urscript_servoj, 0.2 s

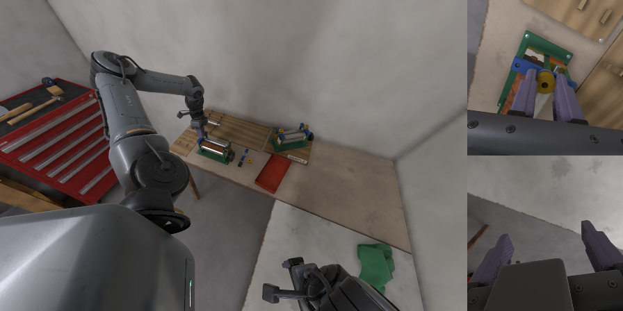R joints 135 0 -119 122 -43 25 -149, 319 24 243, 0 0 -100, 0 -100 0, 94. L joints 57 122 -94 92 -57 15 46, 81 738 128, 0 0 -100, 30 95 0, 25. Torso joints 645. Base. Head 82 52. Camera 171 74 755, 9 61 -79, 99 -14 0
servoj([2.3487, -0.0053, -2.0756, 2.1234, -0.7528, 0.4279, -2.6075]) # right
rq_move(0) # right
servoj([1.0001, 2.1288, -1.6420, 1.6025, -0.9943, 0.2694, 0.8092]) # left
rq_move(187) # left
set_torso([0.645])
set_base([0.000, 0.000, 0.0000])
set_head([1.4257, 0.9115])

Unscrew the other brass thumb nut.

servoj([2.3480, -0.0058, -2.0765, 2.1235, -0.7525, 0.4267, -2.6075]) # right
servoj([1.0860, 2.1338, -1.6610, 1.5928, -1.0533, 0.2453, 1.2354]) # left
rq_move(255) # left
set_base([0.000, 0.000, -0.0004])
set_head([1.4235, 0.9116])
